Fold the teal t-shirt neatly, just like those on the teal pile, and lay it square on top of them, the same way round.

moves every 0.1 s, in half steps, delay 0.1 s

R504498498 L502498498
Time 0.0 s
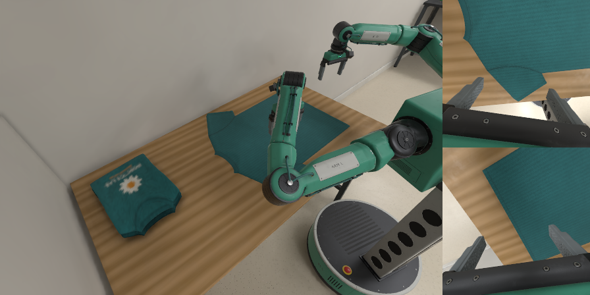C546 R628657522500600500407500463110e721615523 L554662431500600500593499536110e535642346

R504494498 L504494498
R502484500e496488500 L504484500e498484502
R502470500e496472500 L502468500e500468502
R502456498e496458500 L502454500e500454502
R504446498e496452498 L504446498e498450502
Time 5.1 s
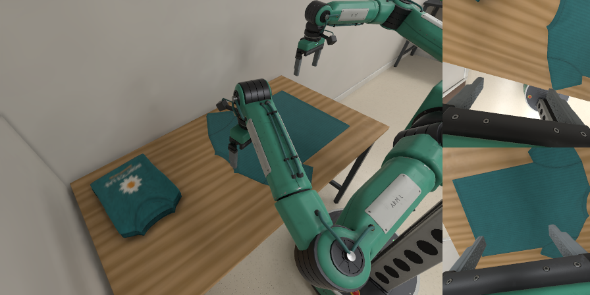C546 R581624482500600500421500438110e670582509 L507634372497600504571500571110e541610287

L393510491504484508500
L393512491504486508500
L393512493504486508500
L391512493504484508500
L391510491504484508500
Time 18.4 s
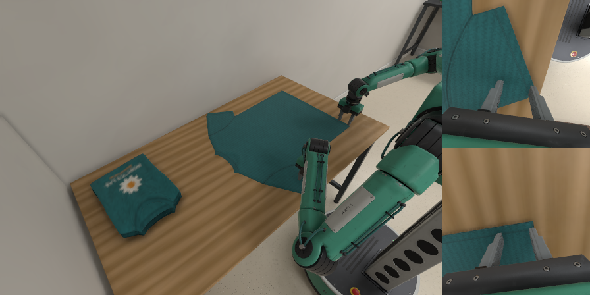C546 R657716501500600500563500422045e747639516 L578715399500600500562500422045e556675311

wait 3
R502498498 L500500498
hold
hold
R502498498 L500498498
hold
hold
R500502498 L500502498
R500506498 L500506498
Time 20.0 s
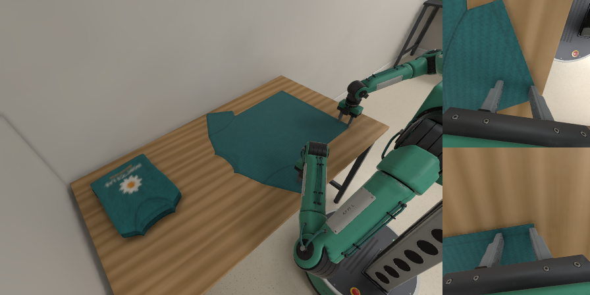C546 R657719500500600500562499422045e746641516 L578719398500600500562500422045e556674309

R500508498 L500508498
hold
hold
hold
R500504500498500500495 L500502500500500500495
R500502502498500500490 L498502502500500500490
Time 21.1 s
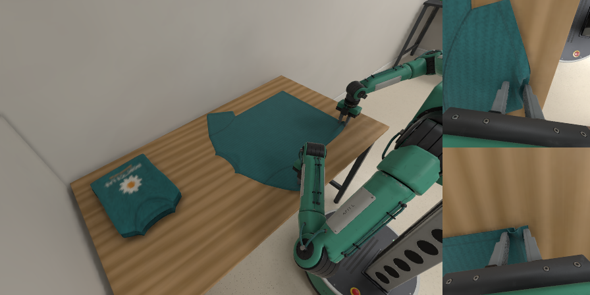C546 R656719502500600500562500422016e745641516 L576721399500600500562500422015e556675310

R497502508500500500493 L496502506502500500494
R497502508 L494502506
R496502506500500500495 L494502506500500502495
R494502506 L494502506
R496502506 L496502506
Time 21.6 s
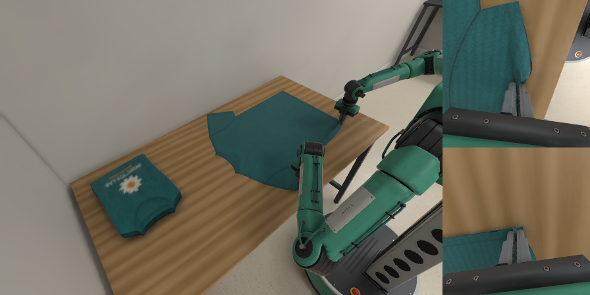C546 R654719504500600499562499422004e744641516 L575721401500600500562500422004e556675311

R498502504
hold
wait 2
R502498500 L502492498500500498500
R502494500498500498500 L502482498498500498500
R500490500 L500470500496500498500
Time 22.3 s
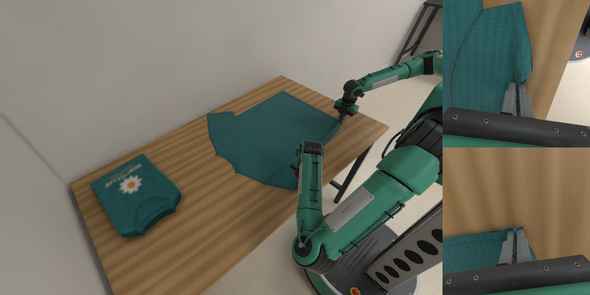C546 R654719504500600499562499422004e744641516 L574720402500600500562500422004e556675312

R498486500496500496500 L498458504496500496500e479492523
R498482502492500495500 L493444510494500494500e456472537
R496480506490500493500 L487434515490502493500e439456550
R495478510489500491500 L479428523487502491500e432444560
R493478510489500491500 L474424532487500489500e432438566
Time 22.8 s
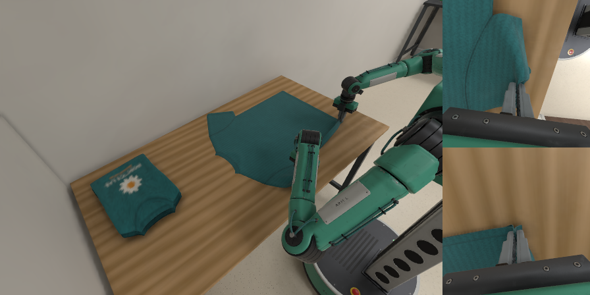C546 R653716505504600493562492422004e742640517 L573708404504600494562493422004e547670319

R491478513487500491500 L465426542487500491500e434432572
R489478515487500491500 L461430549487500491500e441430576
R487480517487500491500 L456438557487500491500e449430575
R485482517489500491500 L452446561487500491500e459432575
R485484519489500489500 L448454567489500491500e465430576
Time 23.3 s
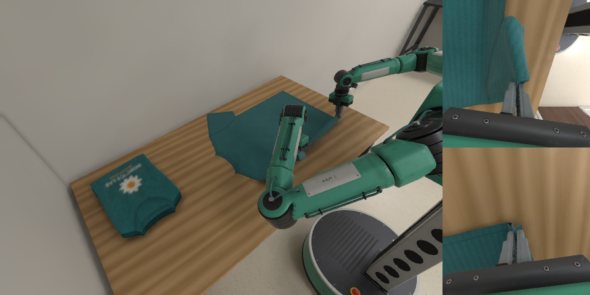C546 R650711509513598482561478424004e735639519 L563690416513598483561479423004e531652338

R485488519489500489500 L444462570489500491500e471430578
R485492519487500491500 L442472572487500491500e479434583
R483492521487500491500 L443482574487500491500e485432585
R485494521489500491500 L443492576490500493500e494436591
R485496519489500491500 L441500574490500493500e502440592
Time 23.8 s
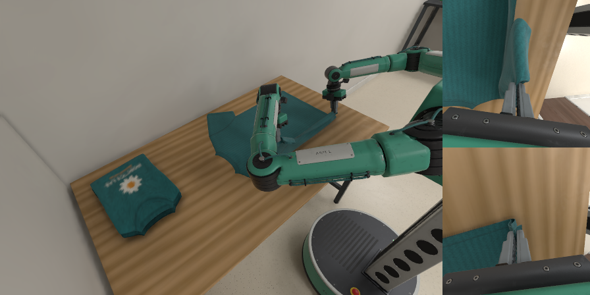C546 R646708515522593472558465427004e726638521 L548682435522593472558464427004e524634359

R487500517489500491500 L446508568490500493500e510450592
R489502515490500493500 L452514559492500495500e517472583
R493502510492498495500 L463518546494500494500e521494573
R495500508494500494500 L474518534494500496500
R496500504 L485512521496500498500
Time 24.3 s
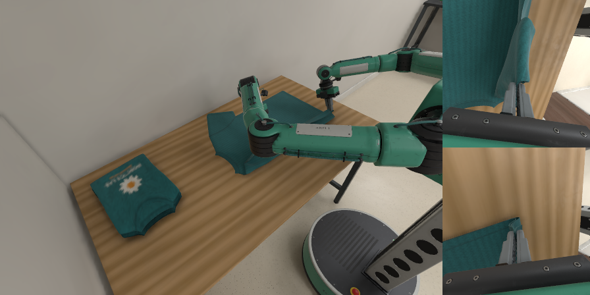C546 R642708519529589463556454431004e716639520 L534684452529589464555454431004e526623380

R498500502498500498500 L493508512
L496504504
hold
L502498498
hold
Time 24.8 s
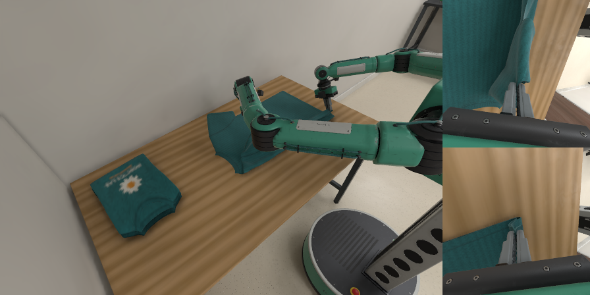C546 R641708520530587462555451432004e714640520 L531687456530588462555452431003e529625385

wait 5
R502498498
R504498496 L504498496 B501500500
R506498494 L506498494 B503500500
R507498492 L507498492 B504500500
R507498492 L507498492498500498500 B505500500
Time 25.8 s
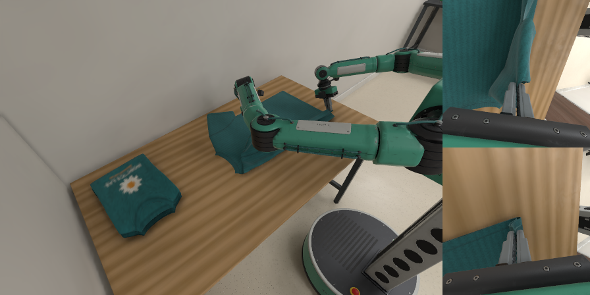C546 R642708520530587462555451432004e714640521 L532687455530588462555452431003e528625385

R509498489 L509498489 B506501500
R511498487 L511498487 B508501500
R513498485 L511500483 B508500500
R513498485 L513500483 B509500501
R517498483 L517498483 B510501501
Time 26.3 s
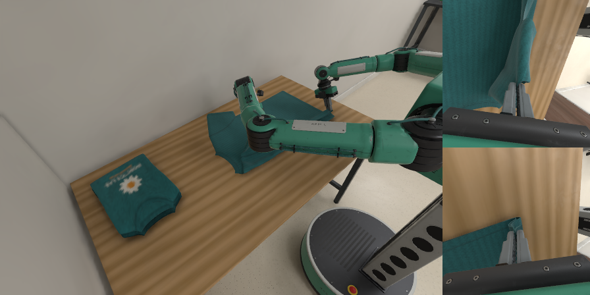C546 R641708520530587462555451432004e715640523 L532687456530587462554451432003e525625385

R517498481 L517498481 B512501500
R517498481 L517500479 B512500500
R517498479 L519498481 B513500500
R521498477 L521498479 B514501500
R523498477 L521498477 B515501500
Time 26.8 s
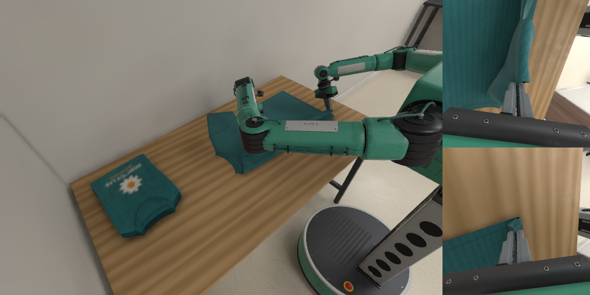C546 R641708520530587462555451432004e716640528 L532687455531587462554451432003e520626384

R521498477e516496501 L520500475 B515501501
R522498475 L520498475e495498484 B515500501
R524498474 L522498475500502500500e495496482 B516500500
R524498472 L524496474e497500484 B517501500
R524498474 L524498474e497502482 B517501501
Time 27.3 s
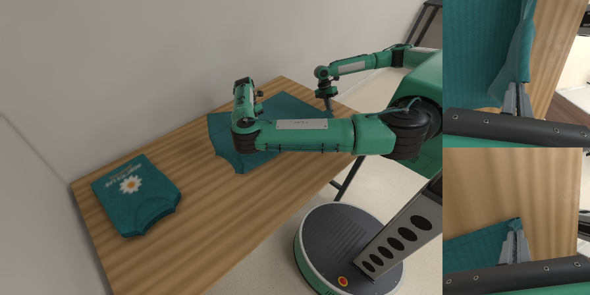C546 R642708520530587462555451432004e717640534 L532687455530587462554451432003e513626385

R522498473 L522500473 B517501501
R524498470 L524500470 B517501500
R526498472 L524498472 B518501500
R524498472 L524498472 B518501500
R524498472 L524498472 B518501501
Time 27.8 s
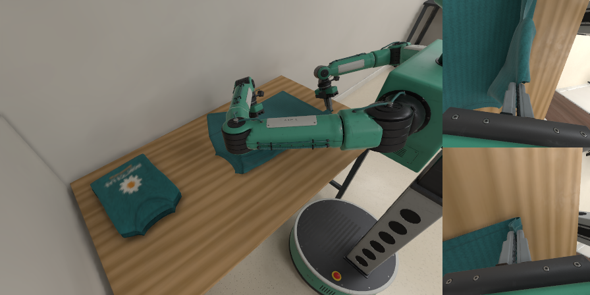C546 R642708520530587462555451432004e717639540 L532687455530587462554451431003e505626385

R524498470498502498500 L524498472 B517500501
R524498470 L524498472 B517500500
R526498472 L524498472 B517501500
R524498474500500500500 L524498474 B517501500
R522498475 L522500475 B517501501
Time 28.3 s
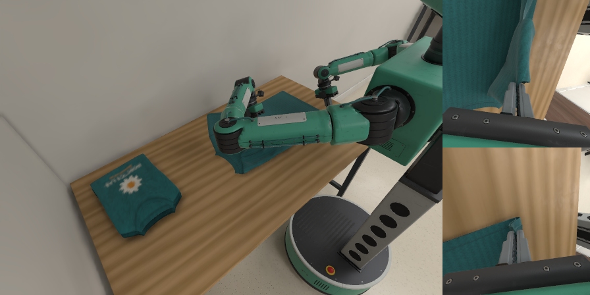C546 R642708520531587461554451432004e716640546 L532687455530587462554451432003e499627386

R522498475 L520500475 B516501501
R522498475 L520498475 B515501500
R520498475 L521498477e497494488 B514500500
R521498477e512494499 L521498477 B514500500
R519498481 L519498481 B514501500
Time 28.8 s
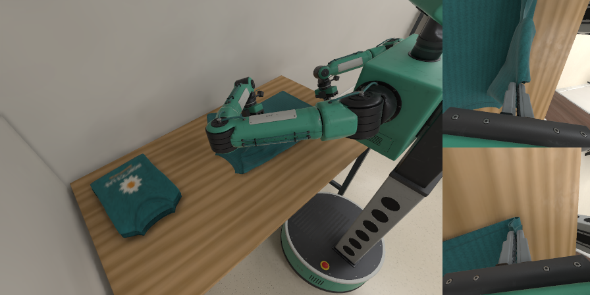C546 R642708520531587461554451432004e716639552 L532687455530587462554451432003e492626388

R517498481 L517498481 B513501500
R515500481 L515500481 B511500501
R517498481 L515498481 B510500501
R517498483 L515496483 B510501500
R513498485 L513498487 B509501500
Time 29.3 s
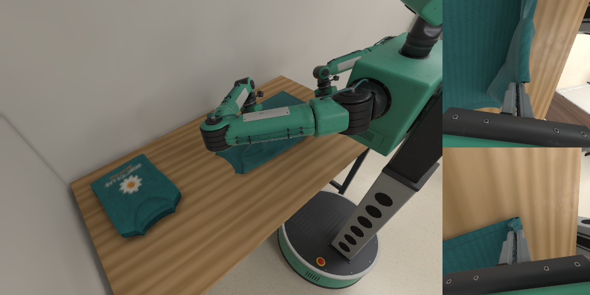C546 R642708520531587461554451432004e715638555 L532687455530587462554451432003e489626389

R509498487 L509500489 B507500500
R509498489 L509498489 B506500500
R509498491 L509498489 B506500500
R508498494 L507498492 B505500500
R504500496
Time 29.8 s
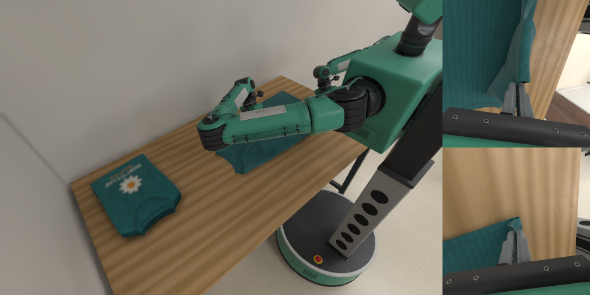C546 R642708520531587461554451432004e714638557 L532687455530587462554451432003e486626390

R504500496 L504498496 B501500500
hold
hold
hold
hold
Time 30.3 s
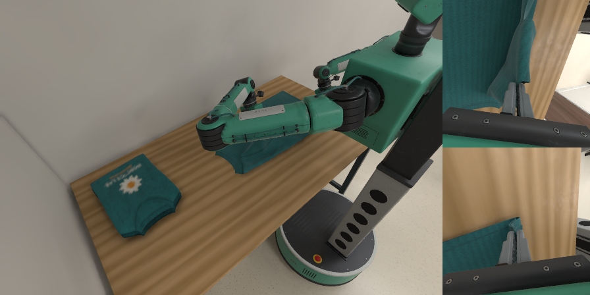C546 R642708520531587461554451432004e714638558 L532687455530587462554451432003e486627390

hold
R502498498 L505494492
L511490485
R504498496 L518486475502500502500
R504498494 L526482464504500502500
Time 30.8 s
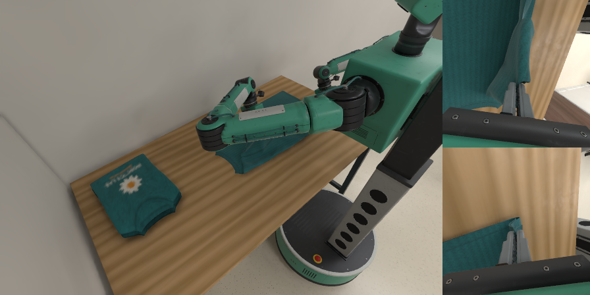C546 R642708520531587461554450432004e714638558 L533686454530587462554451432003e486626389

R504498494 L531478458504500502500
R504500494 L531480456502500502500
R504500494 L533482456502500502500
R504498494 L533484456504500502500
R504498494502500502500 L531484456504500502500
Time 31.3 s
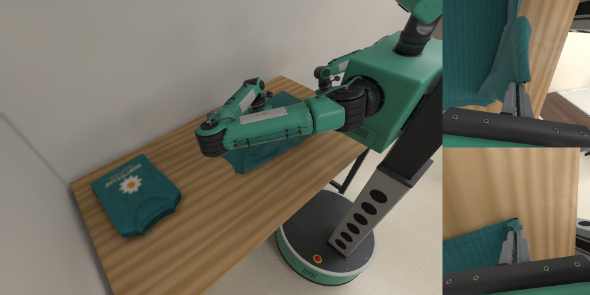C546 R643708519531587461554451432004e715638557 L541681444528589464556455430003e486624380

R504498494 L530486460502500502500
R504498496500500500500 L524490468
R502500498 L517494479500500502500
hold
hold
